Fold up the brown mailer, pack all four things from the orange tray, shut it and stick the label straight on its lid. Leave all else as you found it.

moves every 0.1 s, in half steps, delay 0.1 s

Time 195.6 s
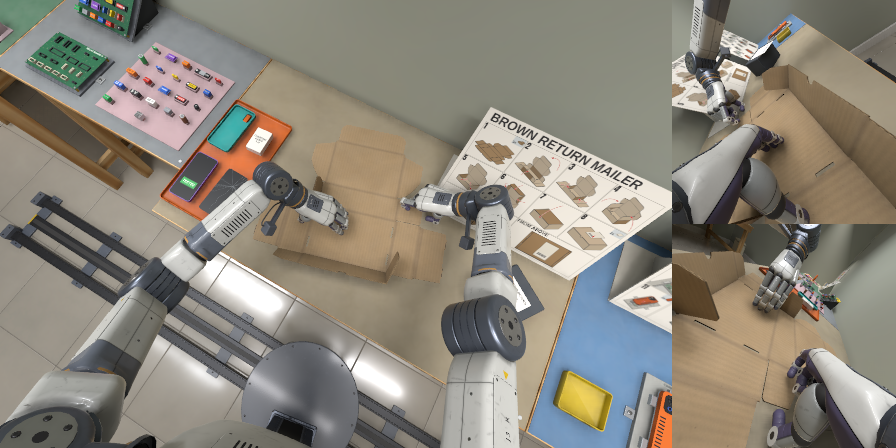C572 R563712325487599506410486541030t516516607i516578608m506544574r490540566l478539559e563634249 L497710316503600501403503526096t515508623i521396625m504394626r487394622l472396602e416666268

hold
hold
Lm499499499
hold
hold
hold
hold
hold
Lm501500501
hold
hold
Lm500501500
hold
hold
hold
hold
Lt501499500
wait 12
Lm501501500
hold
Lm501501501
Lm500501501
hold
hold
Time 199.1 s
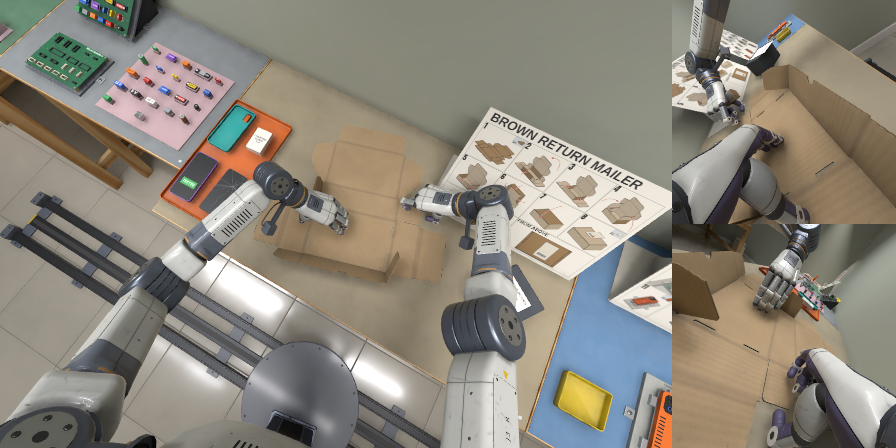C572 R563712325487599506410486541030t516516607i516578608m506544574r490540566l478539559e563634249 L497710316503600501403503526096t516509623i521396625m505394626r487394622l472396602e416666268

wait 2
Lt500499500
hold
R502498501e534518477
R498494495e577540444 Lm499500500
R494490481
R487486471
R486480471
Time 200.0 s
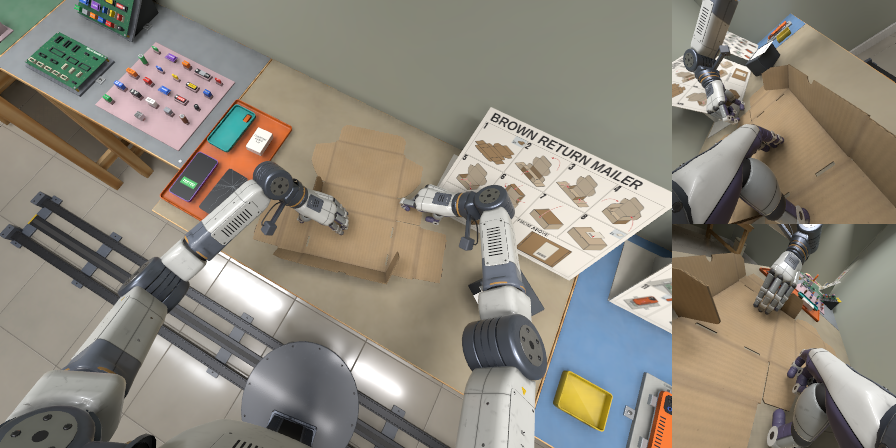C572 R563711323488599505410487542030t516516607i516578608m506544574r490540566l478539559e575640240 L497710316503600501403503526096t516509623i521396625m504394626r487394622l472396602e416666268

R484478470 Lt500501500
R489480477 Lt500500501
R495490487 Lm500500499
Lt500499500
R499502502
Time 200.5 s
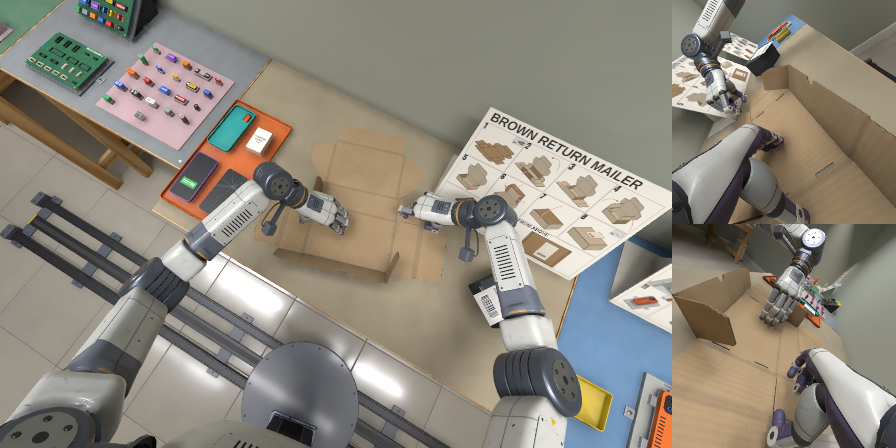C572 R560706317488599506410486541030t516516607i516578608m506544574r490540566l478539559e587644229 L497710315503600501403503526096t516508624i521396625m504394625r487394622l472396602e416666268

Lm500499500
hold
hold
R500500500
R498498499
hold
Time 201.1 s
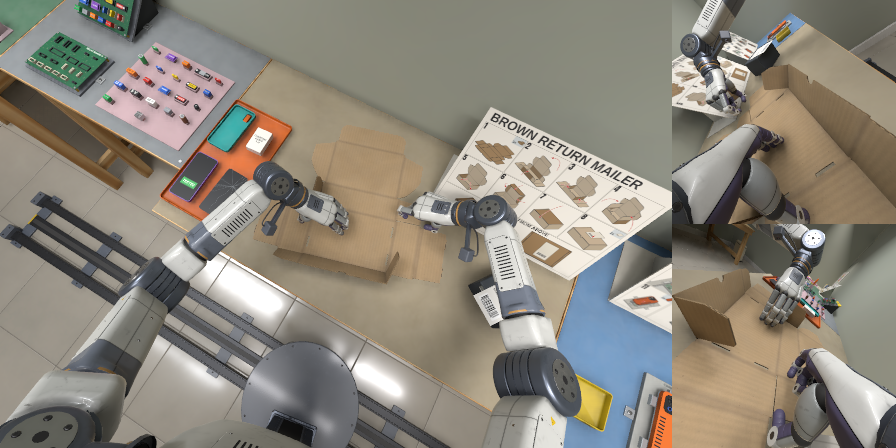C572 R560707317487599506410486541030t516516607i516578608m506544574r490540566l478539559e587644229 L497710316503600501403502526096t516508623i521396625m504393625r487394622l472396602e416666268

Lm500500501
hold
R500500500
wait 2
R505500498 L504504500 B500500501
R512500495500502500500 L510504498500502500500 B500500505
R519500489500504500500 L519504498500504500500t499499500 B500500509
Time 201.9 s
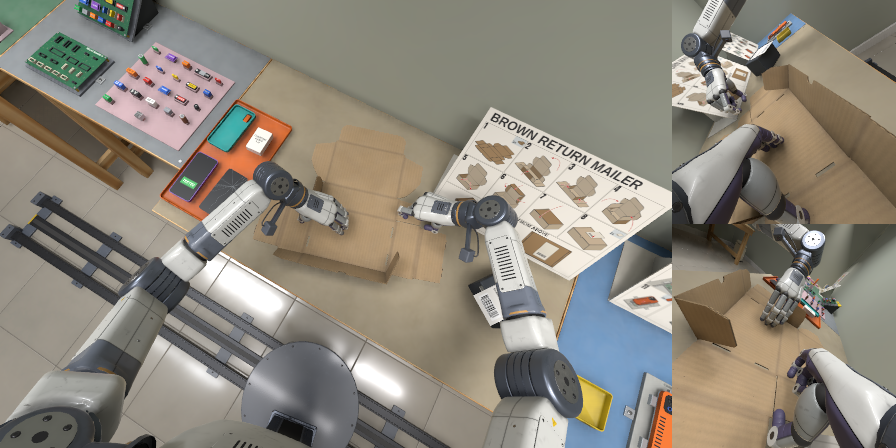C572 R560706317487599506410486541030t516516607i516578608m506544574r490540566l478539559e587644229 L498710316503600501403503525096t516509623i521396625m504394626r487394622l472396602e416666268

R526502484500506500500 L529504496499506502500m500500499 B500500514
R534502481500508500500 L534504494499508502500 B500500517
R537500478500508500500 L538504494500508500500 B500500520
R538500477500508500500 L538502494500508500500 B500500520
R536500477500506500500 L536502495500508500500m501499500 B500500519
